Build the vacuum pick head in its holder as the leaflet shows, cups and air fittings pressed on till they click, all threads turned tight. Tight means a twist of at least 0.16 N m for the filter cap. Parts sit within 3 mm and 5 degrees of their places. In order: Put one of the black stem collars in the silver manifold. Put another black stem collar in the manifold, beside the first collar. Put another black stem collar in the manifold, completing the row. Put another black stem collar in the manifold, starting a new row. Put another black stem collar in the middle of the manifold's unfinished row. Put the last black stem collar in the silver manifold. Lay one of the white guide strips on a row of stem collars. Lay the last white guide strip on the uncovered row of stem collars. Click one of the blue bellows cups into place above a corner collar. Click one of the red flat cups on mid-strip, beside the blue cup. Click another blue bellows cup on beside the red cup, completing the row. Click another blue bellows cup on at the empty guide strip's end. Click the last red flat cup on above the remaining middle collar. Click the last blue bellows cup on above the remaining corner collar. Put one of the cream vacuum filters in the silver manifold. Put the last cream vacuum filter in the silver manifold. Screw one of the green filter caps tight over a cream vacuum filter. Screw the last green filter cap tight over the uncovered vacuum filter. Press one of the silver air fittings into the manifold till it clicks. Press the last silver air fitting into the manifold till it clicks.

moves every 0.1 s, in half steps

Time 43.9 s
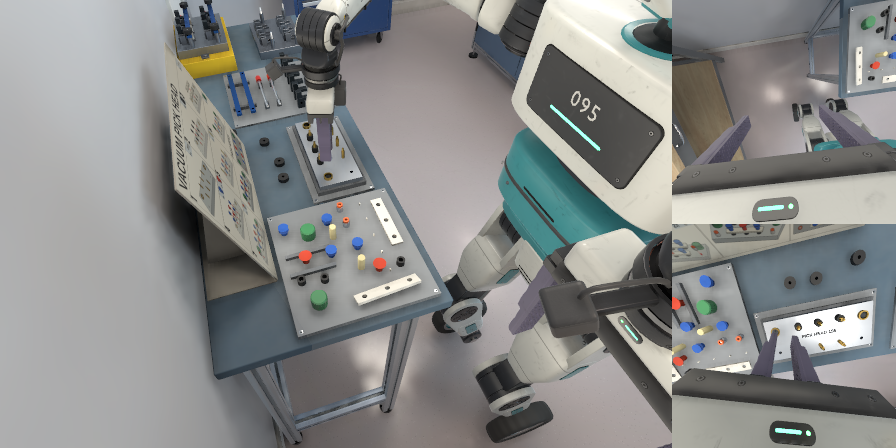C551 R492643415499600500505500600026e531570478 L554600278500600500470500595128e615548237

R552502411
R552502410
R552500410
R553502412e458484432
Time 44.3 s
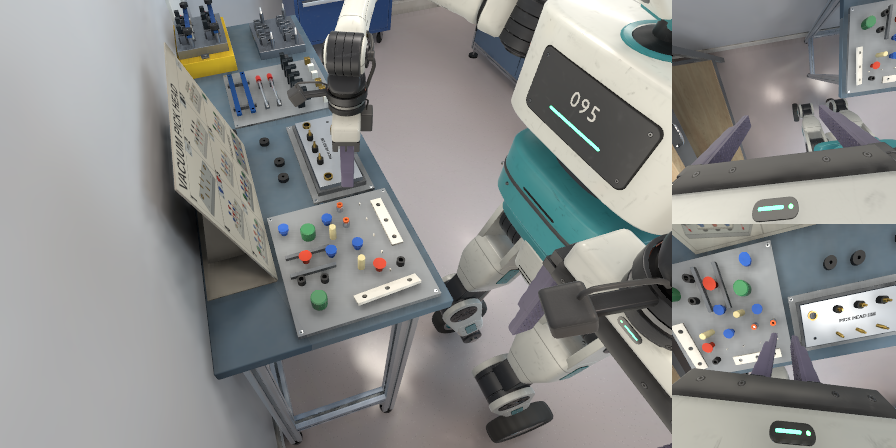C551 R504643393499600501505499600026e521567466 L554601278500600500470500595128e615548237

R553502412e461482427
R552502411e462488419
R552504410e466492412
R552508411e471494410
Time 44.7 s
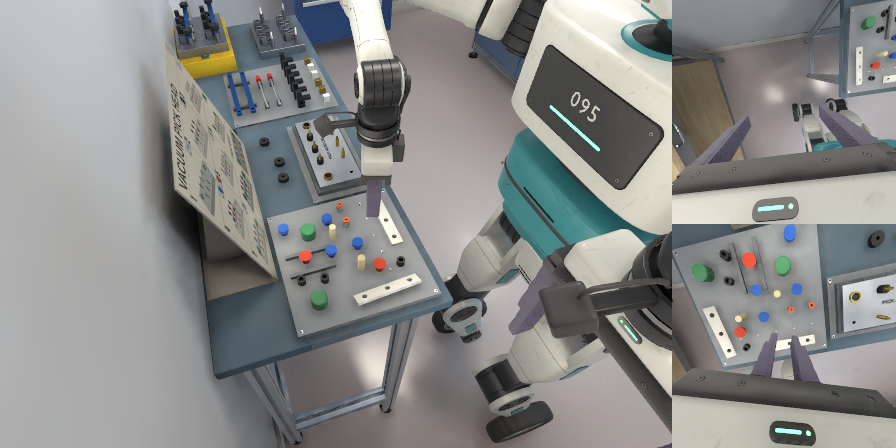C551 R516644374500600501505499600026e512564447 L554601278500600500470500595128e615548237

R549512417e478496409
R545516422
R535518439
R524514458
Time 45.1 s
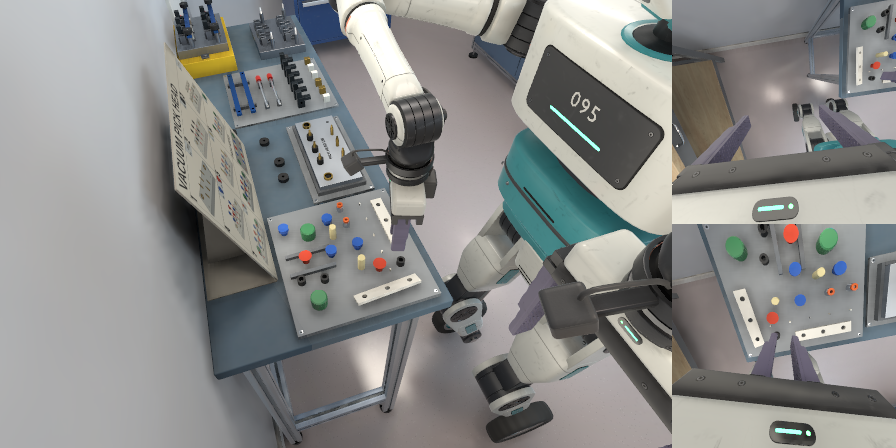C551 R526647357500600501505499600026e508564428 L554601278500600500470500595128e615548237

R514508480
hold
hold
hold
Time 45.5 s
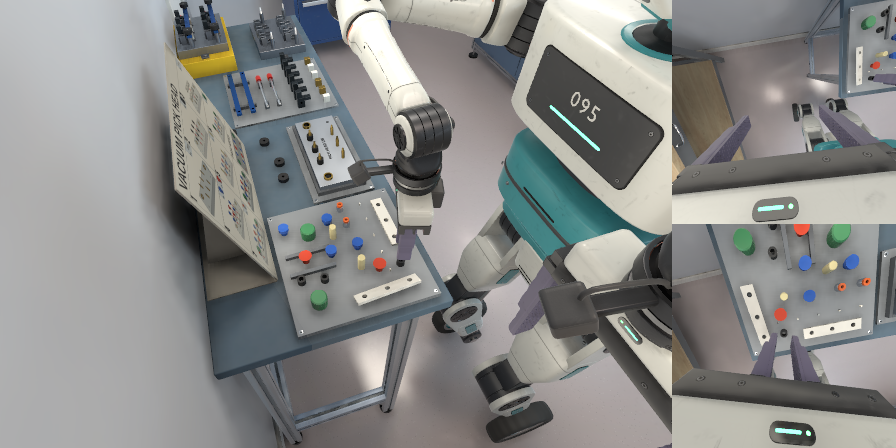C551 R527648354500600500505500600026e508565425 L554601278500600500470500595128e615548237

R498514499
R498530499
R499538502
R500540500
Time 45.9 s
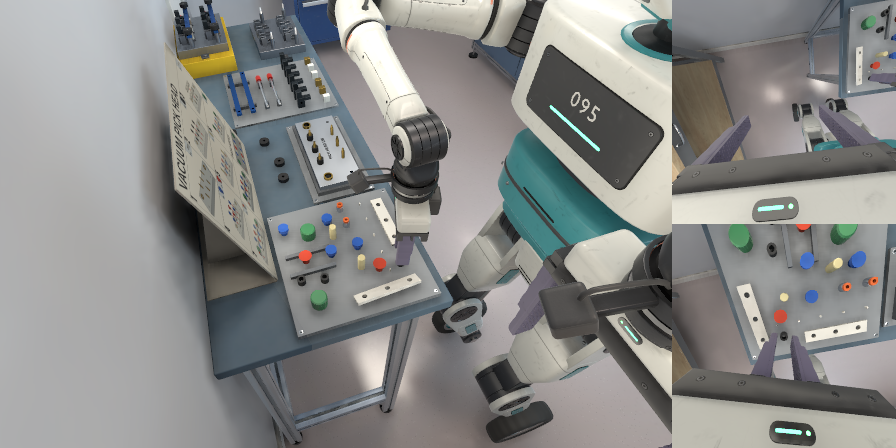C551 R527652354500600500505500600026e507568425 L554601278500600500470500595128e615548237

R500532500
R500522500
R500512500
R500504500
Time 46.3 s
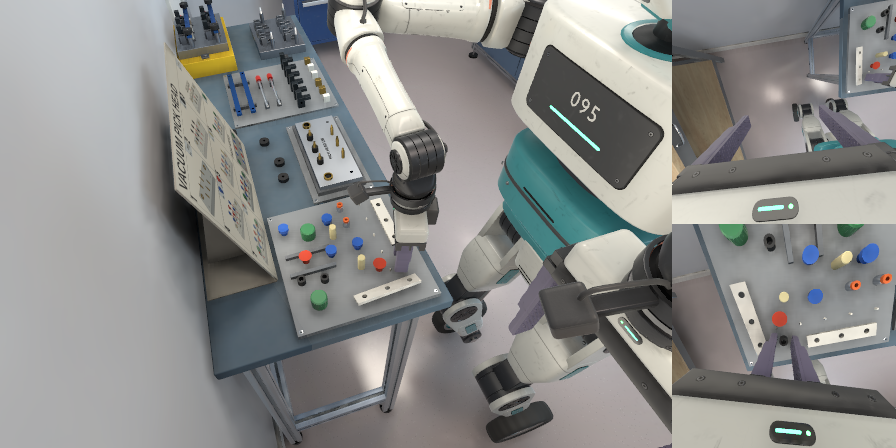C551 R527659354500600500505500600026e507571424 L554601278500600500470500595128e615548237

hold
R500500500500500500483
R500500500
hold
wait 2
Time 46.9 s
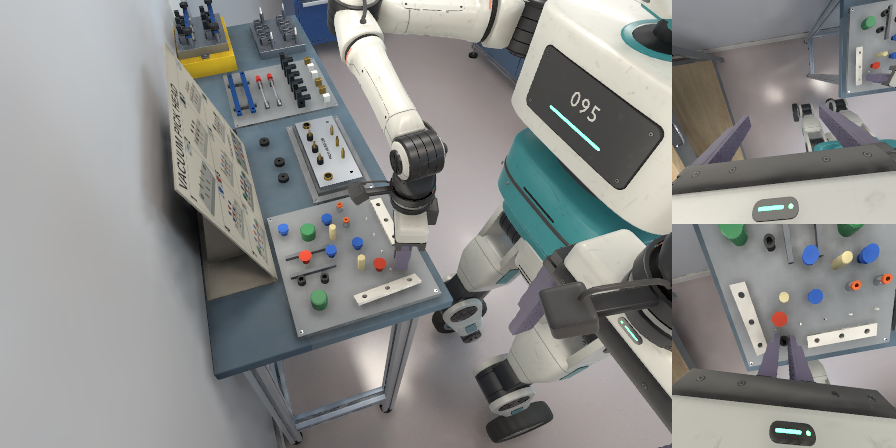C551 R527659354500600500505500600015e507571424 L554601278500600500470500595128e615548237

hold
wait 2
R500476500
R499450502
R496428514e508454526
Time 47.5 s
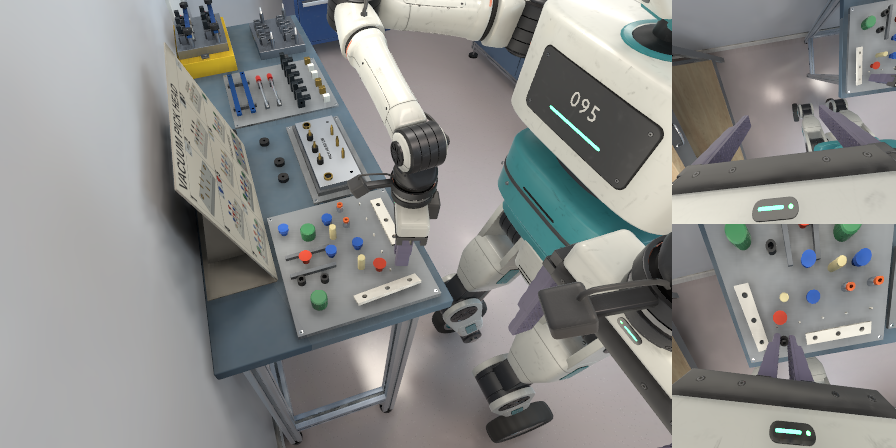C551 R527653354500600500505500600015e507568425 L554601278500600500470500595128e615548237

R488422530
R479448561
R469480587
R465496601
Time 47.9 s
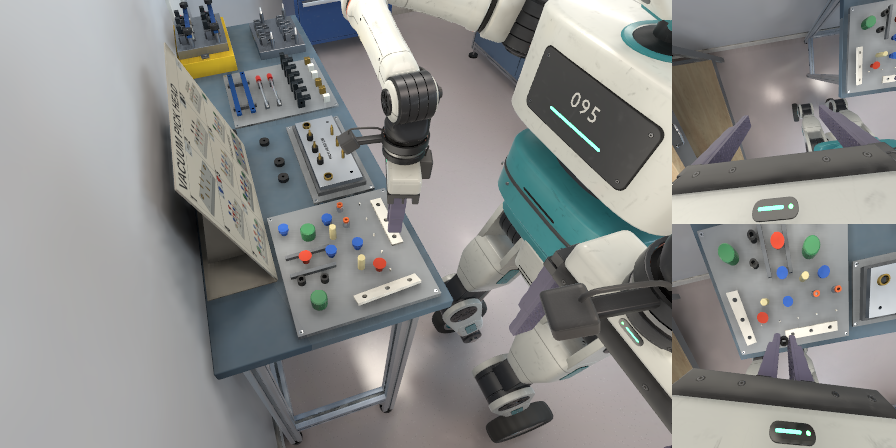C551 R524642364500600500505500600015e511562440 L554601278500600500470500595128e615548237

R462500602
R465502601e542510605
R465502601e550510598
R463500600e555516591
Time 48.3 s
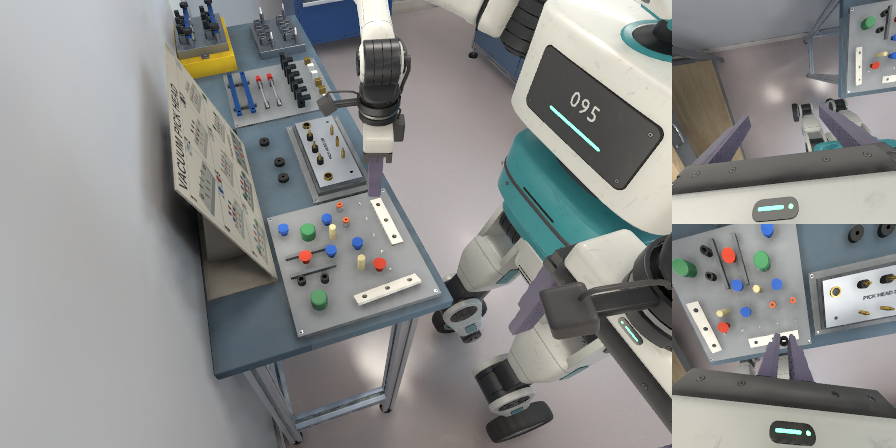C551 R515642389500600499505501600015e520565464 L554601278500600500470500595128e615548237

R463500600e560520585
R463500600
R463500600
R463500600
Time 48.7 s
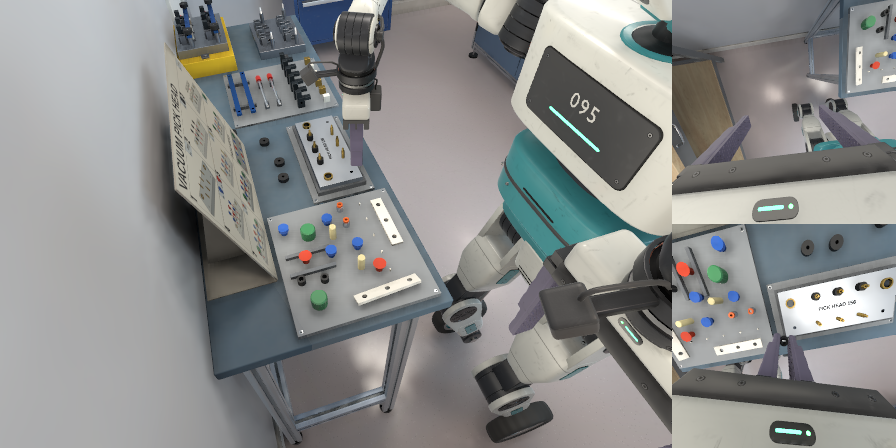C551 R507642411500600499505501600015e534571482 L554601278500600500470500595128e615548237

R465500601
R463500600
R463500600
R464502598
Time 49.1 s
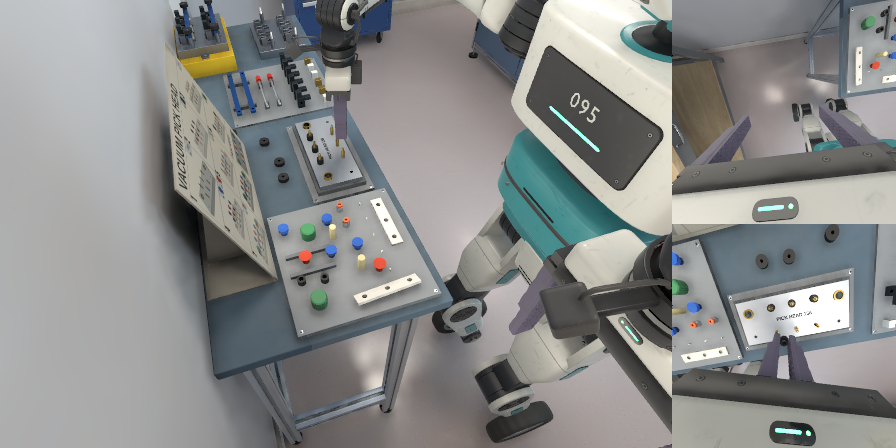C551 R499642433500600499505501600015e548576491 L554601278500600500470500595128e615548237

R468506589
R478518562
R487526534
R494518513
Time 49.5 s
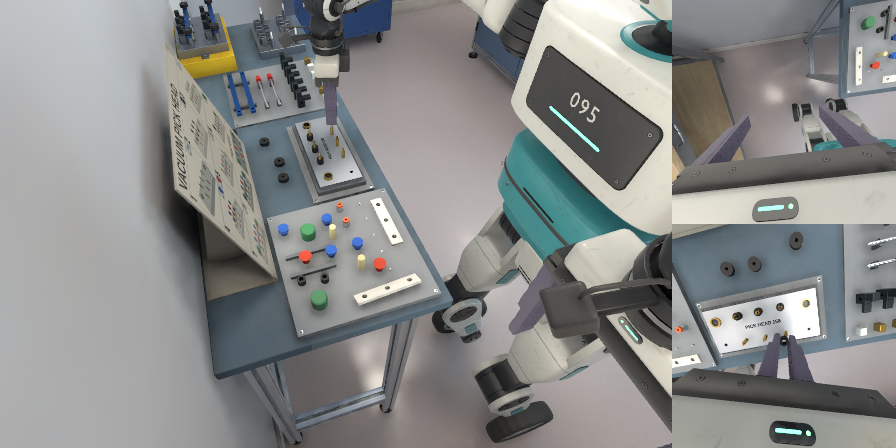C551 R494645447500600500505500600015e553579494 L554601278500600500470500595128e615548237

R498506504
hold
hold
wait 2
R499500497
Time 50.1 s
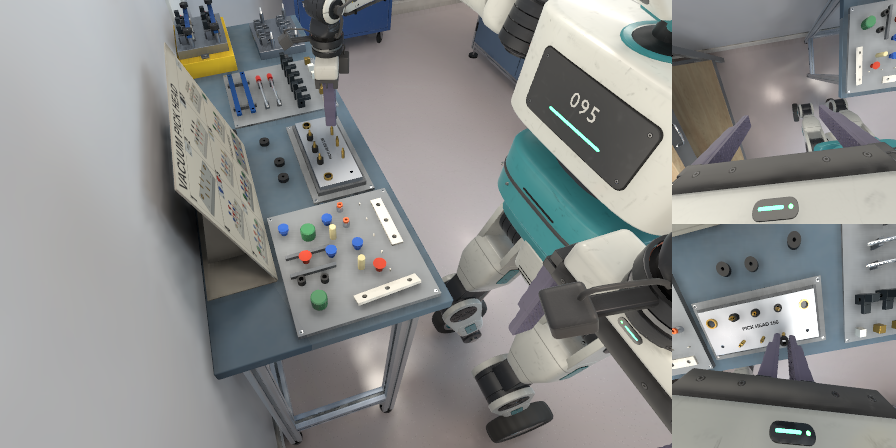C551 R494646448500600500505500600015e554579494 L554601278500600500470500595128e615548237

hold
hold
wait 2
R500504500
R500508500
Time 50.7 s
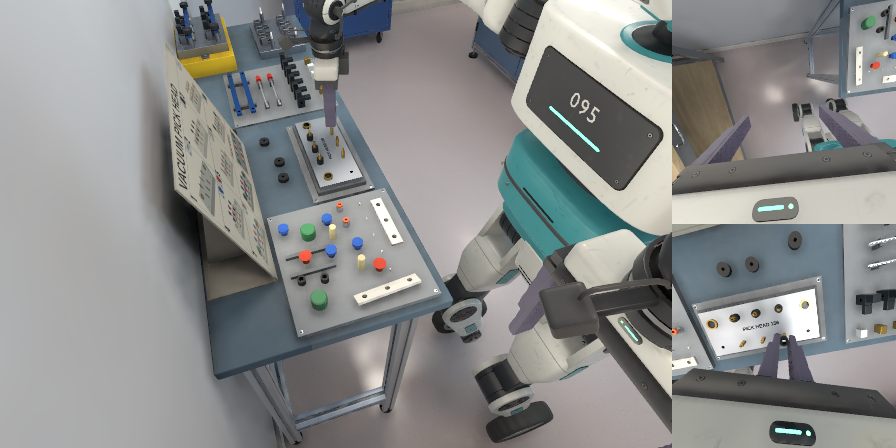C551 R494647448500600500505500600015e553579494 L554601278500600500470500595128e615548237

R500510500
R500510500
R500512500
R500512500
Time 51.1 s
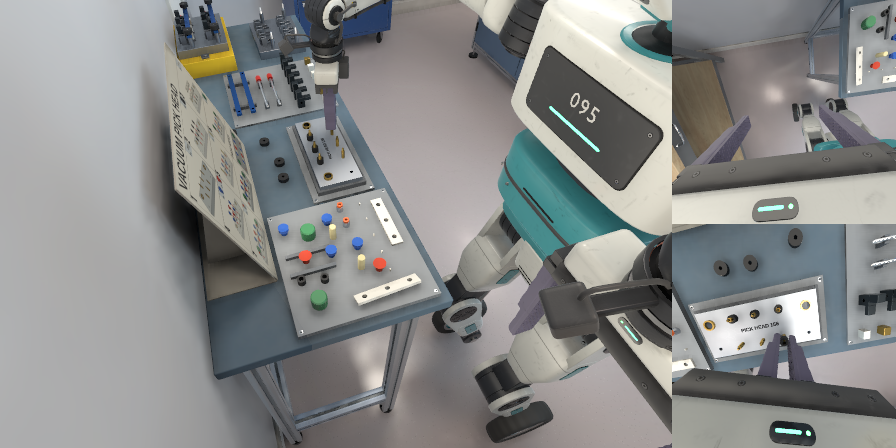C551 R494649448500600500505500600015e553579494 L554601278500600500470500595128e615548237

R500512500
R502510501
R500510500
R500512500
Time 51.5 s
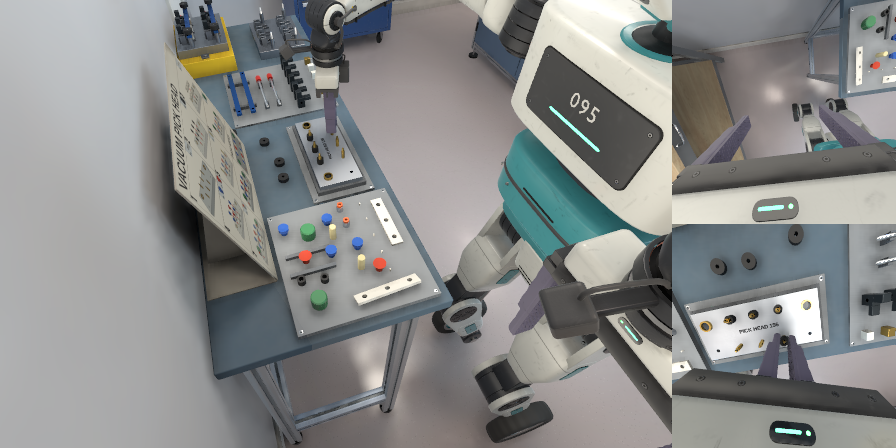C551 R494652448500600500505500600015e553579494 L554601278500600500470500595128e615548237

R500512500
R500512500
R500510500
R500508500500500500511
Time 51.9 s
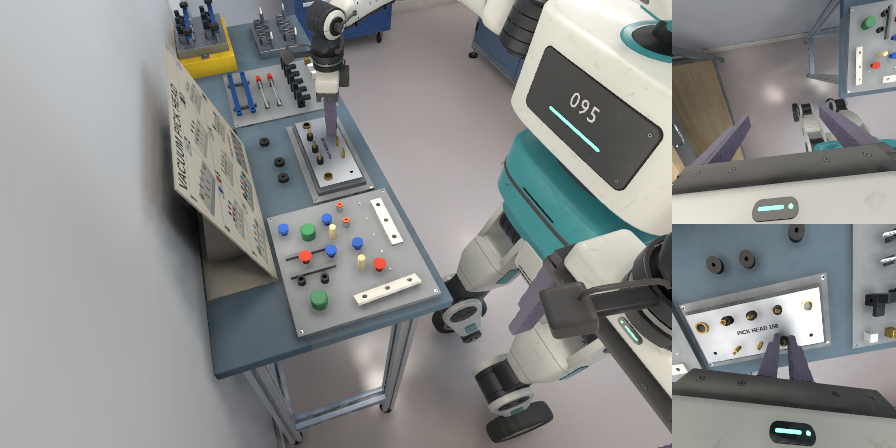C551 R494654448500600500505500600015e553580494 L554601278500600500470500595128e615548237

R500506500
hold
hold
hold
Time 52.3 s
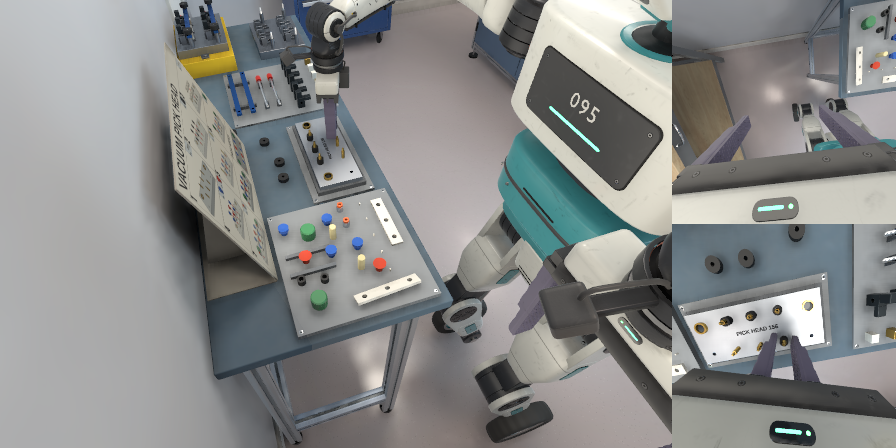C551 R494655448500600500505500600026e553580494 L554601278500600500470500595128e615548237

hold
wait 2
R500476500
R500454496
R500444471
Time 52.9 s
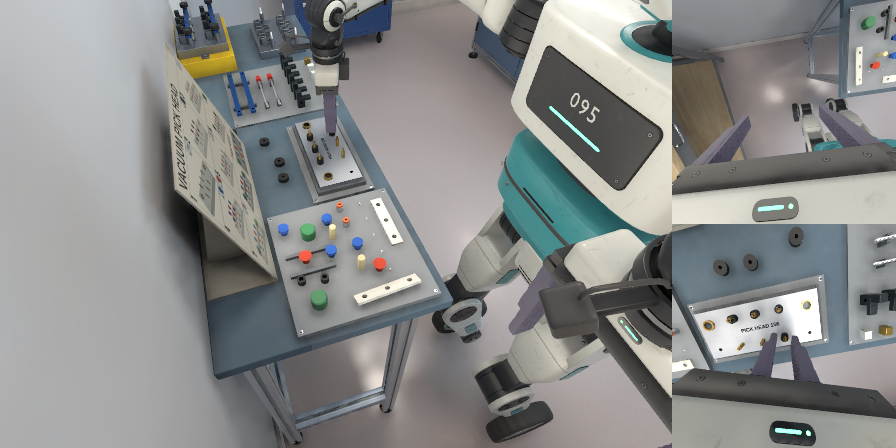C551 R494648447500600500505500600026e553579494 L554601278500600500470500595128e615548237

R499448445500502500500e467480481
R497470420500512500500e446470469
R496492403500522500500
R497500397498528499500
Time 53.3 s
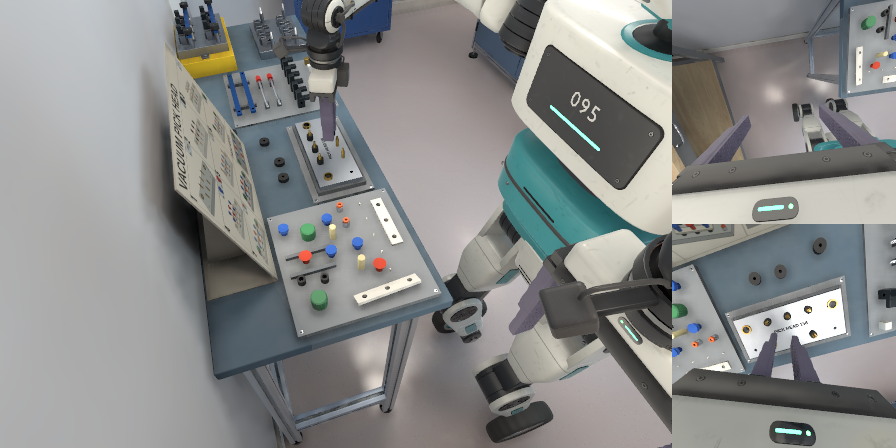C551 R493643428500600501516499599026e543574488 L554601278500600500470500595128e615548237

R497502395498528499500
R497502395500528500500
R497502395498528499500
R497500395498528499500e440478429
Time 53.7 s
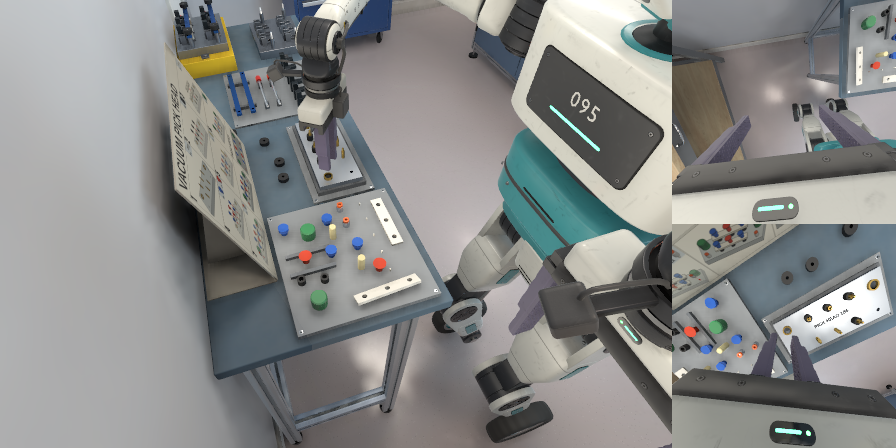C551 R493643408500600501534499594026e527570474 L554601278500600500470500595128e615548237

R497500395497528501500e445476422
R497500395499528502500
R497502397499528502500
R497502397497528501500
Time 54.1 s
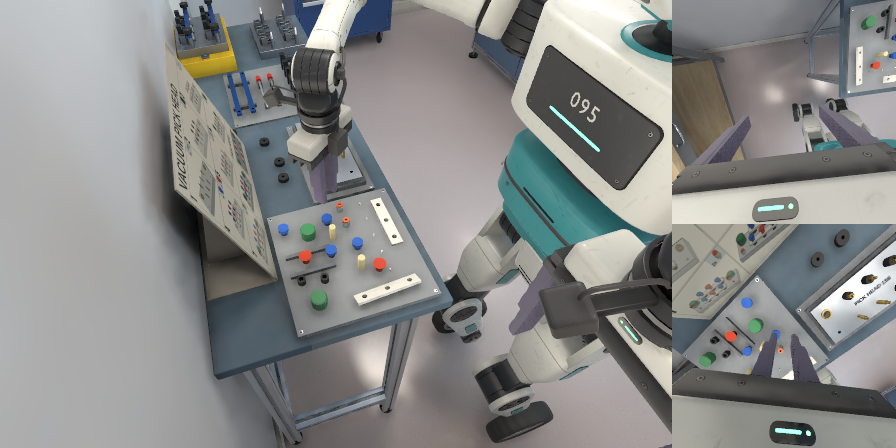C551 R492643382500600501556499583026e515566455 L554601278500600500470500595128e615548237

R498500398498526499500
R499502396498526499500
R497506397497528501500
R497514402499528502500e487500408
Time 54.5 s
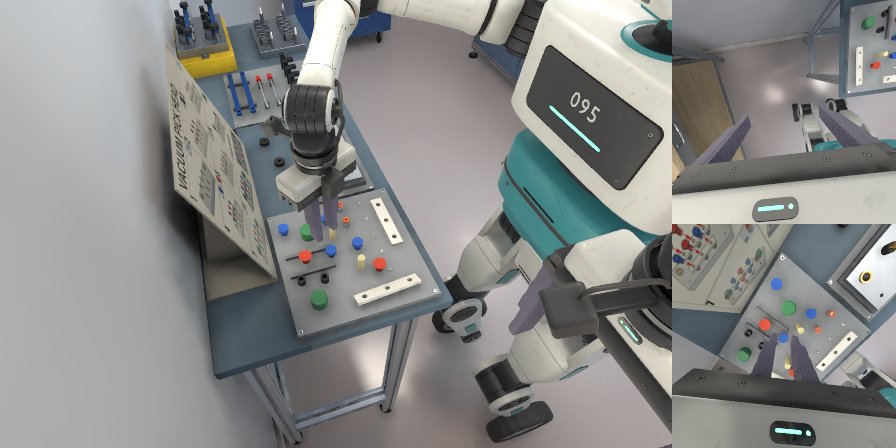C551 R491644360501600500572499569026e509566434 L554601278500600500470500595128e615548237

R498518409499528502500
R498518428499528502500
R498514453497524501500
R497508477497514501500
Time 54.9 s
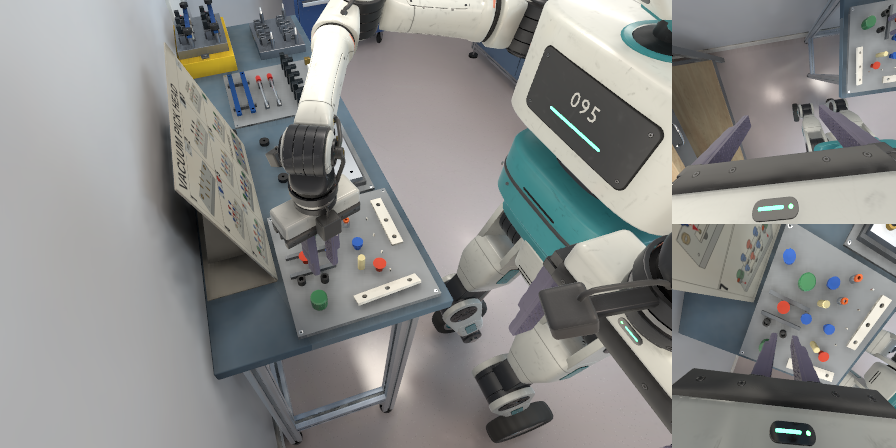C551 R491648346501600500584499554026e508567418 L554601278500600500470500595128e615548237

hold
hold
hold
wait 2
R499500502
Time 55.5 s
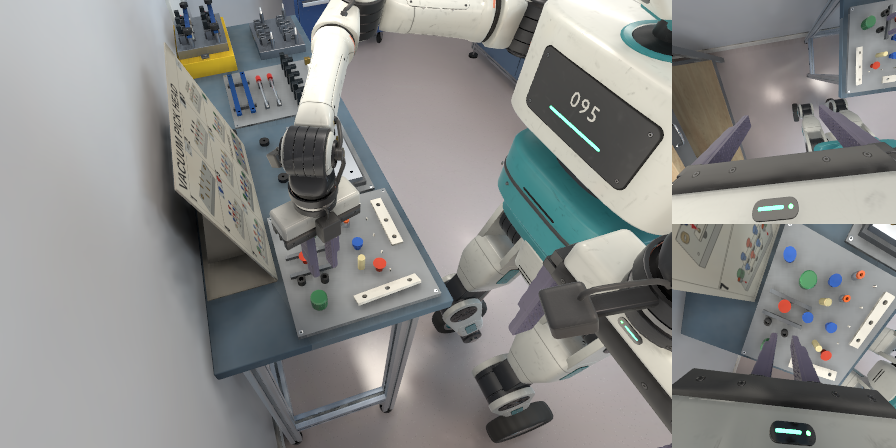C551 R491648345500600500584500554026e508567418 L554601278500600500470500595128e615548237

hold
hold
hold
R499514502
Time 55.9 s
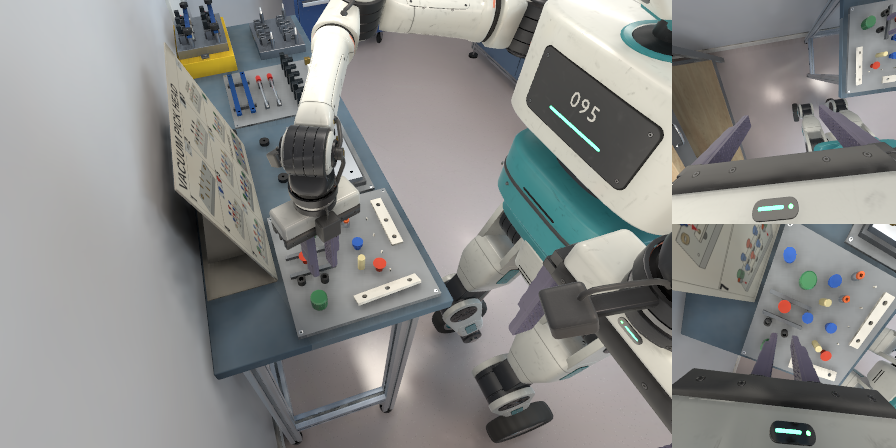C551 R491648346500600500584500554026e508567418 L554601278500600500470500595128e615548237

R501530503
R502540501
R501540498
R500532500
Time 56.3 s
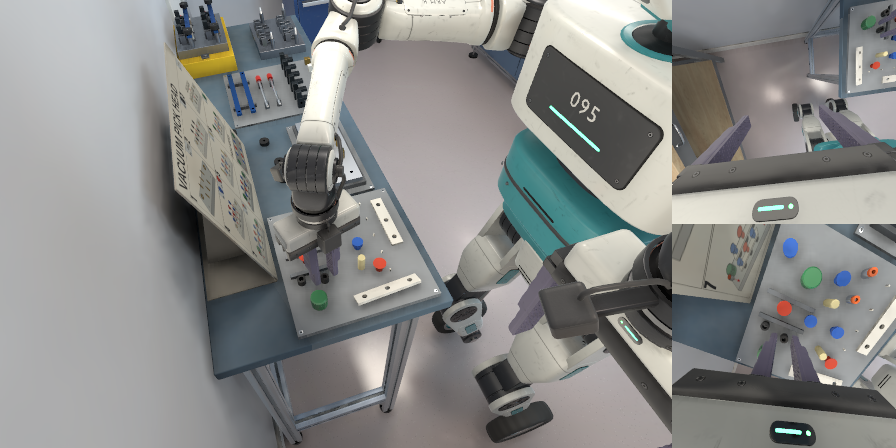C551 R491656346500600500584500554026e507571417 L554601278500600500470500595128e615548237

R500524500
R500512500
R500504500
hold
R500500500500500500483
hold
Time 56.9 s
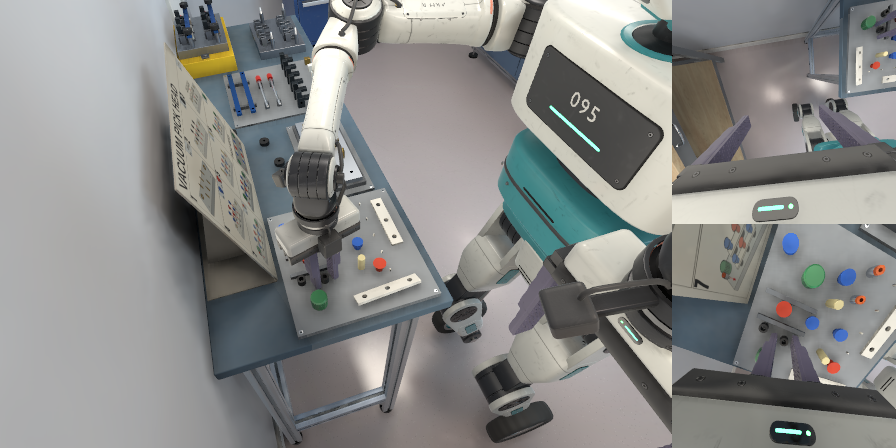C551 R491659346500600500584500554026e507573417 L554601278500600500470500595128e615548237

hold
hold
hold
hold
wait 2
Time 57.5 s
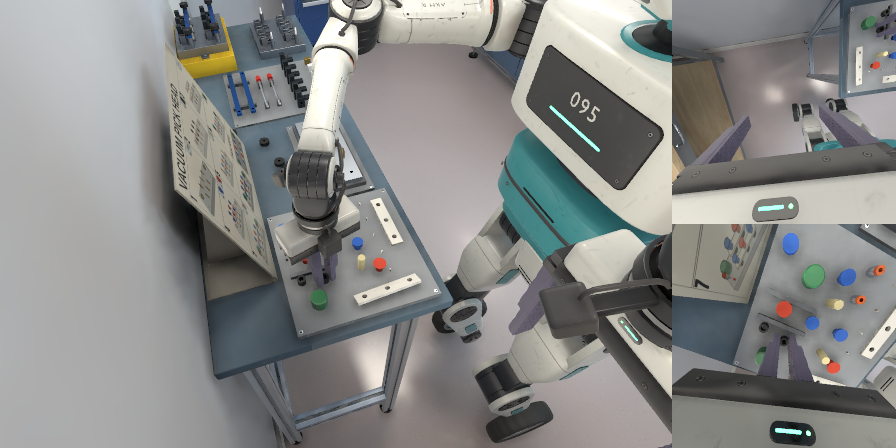C551 R491659346500600500584500554015e507573417 L554601278500600500470500595128e615548237

R500474500
R501448503
R501426518
R502424538
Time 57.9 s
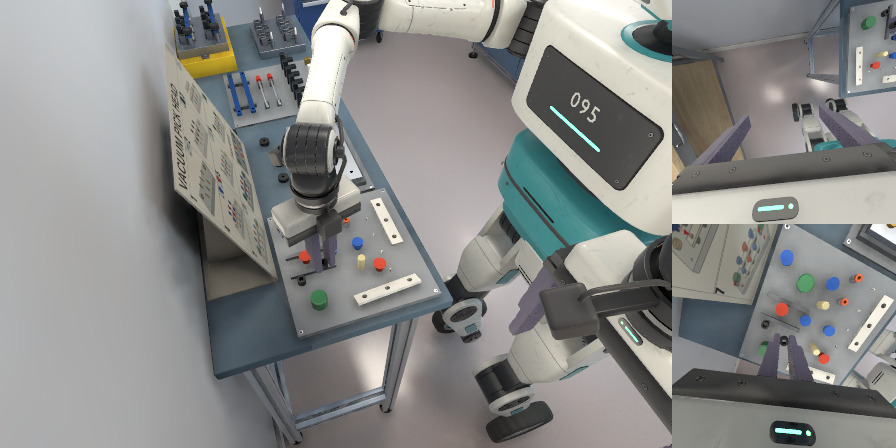C551 R491646348500600499584501554015e508568420 L554601278500600500470500595128e615548237

R504448568500492500500
R506482597501482498500e510482593
R506498611501478498500
R508500612503476499500
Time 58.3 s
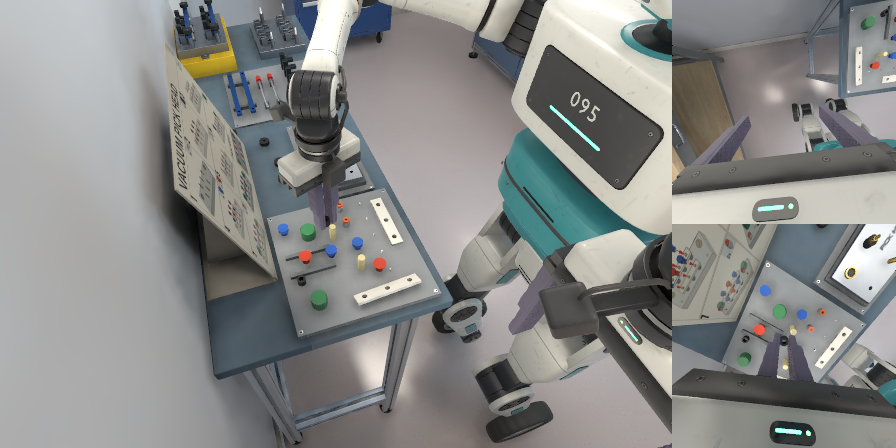C551 R492642370499600499577501564015e510564439 L554601278500600500470500595128e615548237

R509500610503476499500
R508500612503478499500
R506502611503478499500
R507502609501478498500
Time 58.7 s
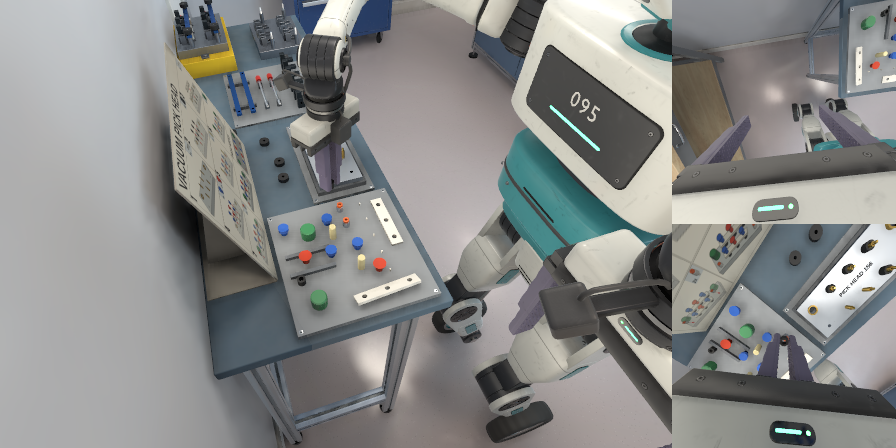C551 R494642394500600499564501577015e519566462 L554601278500600500470500595128e615548237

R506502611501478498500e559512587
R506500611503476499500
R507500609502476501500
R509502610503478499500
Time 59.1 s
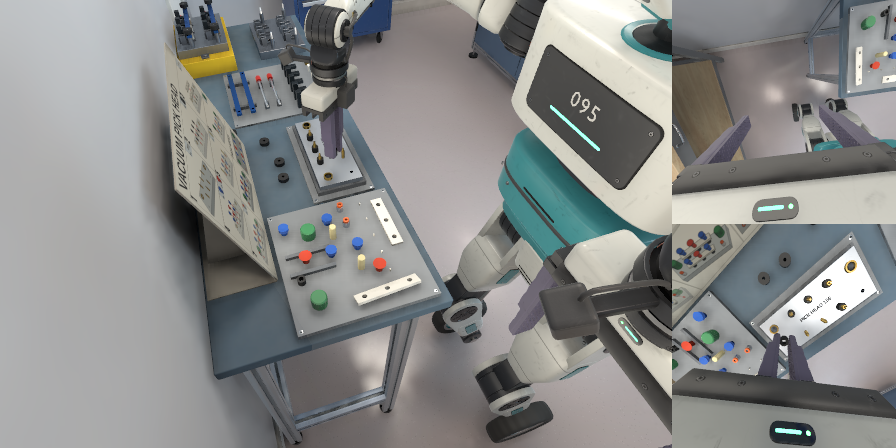C551 R496642418500600499550501587015e533570481 L554601278500600500470500595128e615548237

R508502607503478499500
R506504597502480501500
R503516570502488501500
R501526540
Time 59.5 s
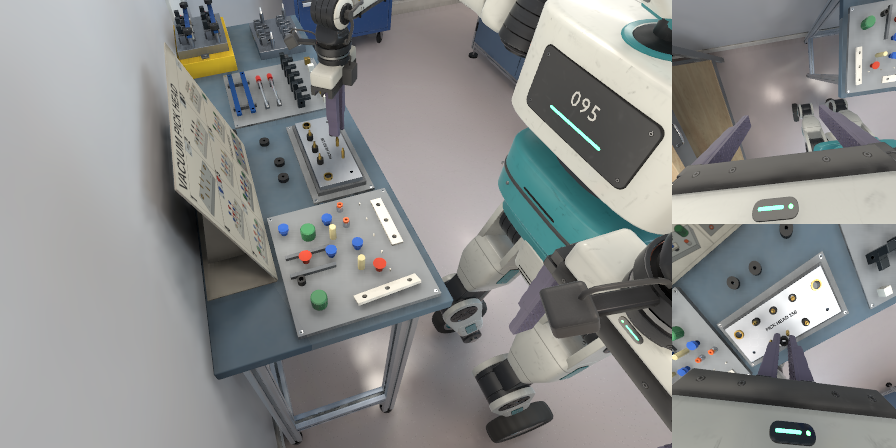C551 R497644436500600499539501592015e548576491 L554601278500600500470500595128e615548237

R499520517
hold
R501500498500500500500
R501500498
hold
